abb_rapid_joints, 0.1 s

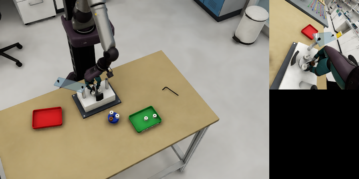R joints -5 30 -4 105 -40 57 128, 489 -99 91, 6 3 -100, -19 -98 -4, 11, tips 15 29 124, 15 65 126, 6 44 74, -10 40 66, -21 39 60. Torso joints 671. Base. Camera 1347 -325 1255, -52 29 -80, 43 90 5
MoveAbsJ [-4.5,30.1,-4.1,105.0,-39.7,57.1,128.4], vmax, fine, tool0;
g_MoveTo 10.7;
Set_thumb [15.1,28.6,124.3];
Set_index [15.2,64.6,125.7];
Set_middle [6.4,43.8,73.8];
Set_ring [-9.8,40.1,66.3];
Set_little [-21.0,39.1,59.6];
Set_torso [671.4];
Set_base [0.0,0.0,0.0];

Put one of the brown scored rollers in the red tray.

MoveAbsJ [-4.5,28.7,-4.0,104.7,-39.1,58.5,127.2], vmax, fine, tool0;
g_MoveTo 4.2;
Set_thumb [15.1,32.6,124.3];
Set_index [16.2,58.6,125.7];
Set_middle [6.4,43.8,73.9];
Set_ring [-9.2,40.1,65.9];
Set_little [-21.0,39.1,58.9];
Set_base [0.0,0.1,0.0];
